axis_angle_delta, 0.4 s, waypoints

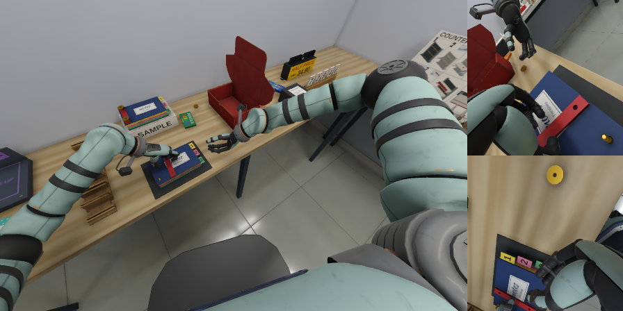R 503 -44 93, 15 98 -11, -2 -11 -99, 18, tips 13 24 105, 18 54 106, 4 54 106. L 489 121 45, -1 0 -100, -29 96 0, 18, tips 13 -18 90, 14 -60 91, 5 -36 62. Base. Camera 141 -20 544, 54 -17 -82, -25 -97 4

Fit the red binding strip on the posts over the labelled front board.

right position: 0.0 0.1 0.0; gripper: 1.8; thumb: 0.0 0.0 0.0; index: 0.0 0.0 0.0; middle: 0.0 -0.1 0.0
left position: 0.1 -0.1 -0.9; rotation: -0.04 -0.07 -1.00 0.9; gripper: 1.6; thumb: 0.0 -0.1 0.0; index: 0.0 0.0 0.0; middle: 0.0 0.0 0.0
base: 0.0 0.0 0.0
